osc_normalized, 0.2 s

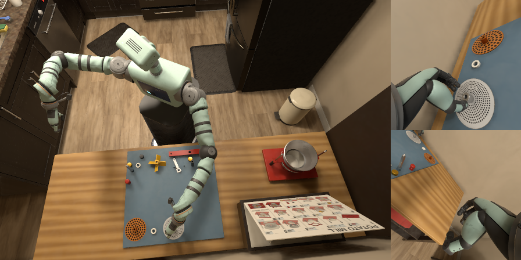R 508 -294 286, 3 -14 -99, 91 42 -3, 28, tips 13 12 90, 13 67 92, 5 36 62. L 689 404 60, 0 0 -100, -99 12 0, 33, tips 12 -17 104, 18 -62 106, 4 -62 105. Base. Camera 634 519 1207, -38 -19 -90, -43 90 -1

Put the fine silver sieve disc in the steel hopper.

[0.000, 0.000, 0.000, 0.000, 0.000, 0.000, 0.31, 0.000, 0.000, 0.000, 0.000, 0.000, 0.000, 0.000, 0.000, 0.000, 0.007, -0.006, 0.000, 0.000, 0.000, 0.000, 0.18, 0.000, 0.000, 0.000, 0.000, 0.000, 0.000, 0.000, 0.000, 0.000, 0.000, 0.000, 0.000]
